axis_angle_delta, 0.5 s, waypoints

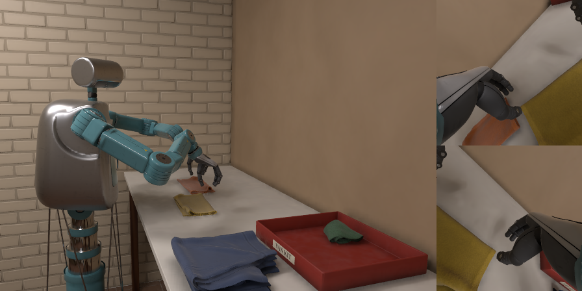R 532 -114 135, 0 0 -100, 100 0 0, 39, tips 15 20 124, 21 74 125, 4 74 125. L 530 116 133, 0 0 -100, -100 0 0, 40, tips 15 -19 124, 21 -74 125, 4 -75 125. Base. Camera 167 -1624 520, 26 96 -14, 97 -26 1

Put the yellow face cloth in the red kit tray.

right position: 1.0 0.4 -11.2; thumb: 0.0 0.0 0.0; index: 0.0 0.0 0.0; middle: 0.0 0.0 0.0
left position: 1.0 0.2 -11.1; gripper: 4.1; thumb: 0.0 0.0 0.0; index: 0.0 0.0 0.0; middle: 0.0 0.0 0.0
base: 0.0 0.0 0.0
